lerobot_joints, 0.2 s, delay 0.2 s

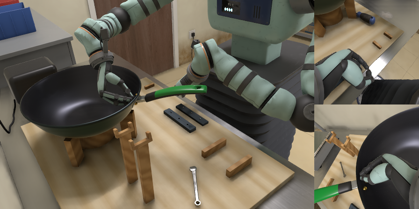R joints 55 40 -42 90 107 -75 93, 507 -33 1018, -42 78 -46, 82 10 -57, 0, tips 13 35 104, 18 41 105, 3 40 105. L joints 37 20 -57 120 78 -101 106, 249 -71 909, -60 -32 -73, -78 40 48, 0, tips 15 -29 90, 16 -46 91, 6 -37 56. Torso joints 302. Base. Camera 831 484 1397, -52 -65 -56, -75 66 -7
{"right_j1.pos": 54.6, "right_j2.pos": 40.1, "right_j3.pos": -41.6, "right_j4.pos": 90.0, "right_j5.pos": 106.6, "right_j6.pos": -75.1, "right_j7.pos": 93.0, "right_grip.pos": 0, "right_thumb_x.pos": 12.6, "right_thumb_y.pos": 34.7, "right_thumb_z.pos": 104.1, "right_index_x.pos": 18.4, "right_index_y.pos": 41.5, "right_index_z.pos": 105.2, "right_middle_x.pos": 3.2, "right_middle_y.pos": 40.1, "right_middle_z.pos": 104.7, "left_j1.pos": 37.0, "left_j2.pos": 20.4, "left_j3.pos": -56.9, "left_j4.pos": 120.1, "left_j5.pos": 78.1, "left_j6.pos": -101.0, "left_j7.pos": 105.6, "left_grip.pos": 0, "left_thumb_x.pos": 14.6, "left_thumb_y.pos": -28.8, "left_thumb_z.pos": 90.2, "left_index_x.pos": 15.7, "left_index_y.pos": -45.5, "left_index_z.pos": 91.1, "left_middle_x.pos": 5.8, "left_middle_y.pos": -36.7, "left_middle_z.pos": 56.0, "t1.pos": 302.2, "forward.pos": 0.0, "left.pos": 0.0, "turn_left.pos": 0.0}

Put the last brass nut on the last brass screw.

{"right_j1.pos": 54.6, "right_j2.pos": 40.0, "right_j3.pos": -41.7, "right_j4.pos": 90.1, "right_j5.pos": 106.4, "right_j6.pos": -75.0, "right_j7.pos": 93.1, "right_grip.pos": 0, "right_thumb_x.pos": 13.5, "right_thumb_y.pos": 39.3, "right_thumb_z.pos": 102.3, "right_index_x.pos": 17.7, "right_index_y.pos": 37.3, "right_index_z.pos": 103.5, "right_middle_x.pos": 3.4, "right_middle_y.pos": 40.1, "right_middle_z.pos": 104.5, "left_j1.pos": 33.3, "left_j2.pos": 21.2, "left_j3.pos": -53.7, "left_j4.pos": 118.1, "left_j5.pos": 85.6, "left_j6.pos": -95.6, "left_j7.pos": 108.8, "left_grip.pos": 0, "left_thumb_x.pos": 14.7, "left_thumb_y.pos": -30.8, "left_thumb_z.pos": 89.2, "left_index_x.pos": 15.7, "left_index_y.pos": -43.6, "left_index_z.pos": 90.0, "left_middle_x.pos": 5.7, "left_middle_y.pos": -37.6, "left_middle_z.pos": 55.5, "t1.pos": 302.2, "forward.pos": 0.0, "left.pos": 0.0, "turn_left.pos": 0.0}
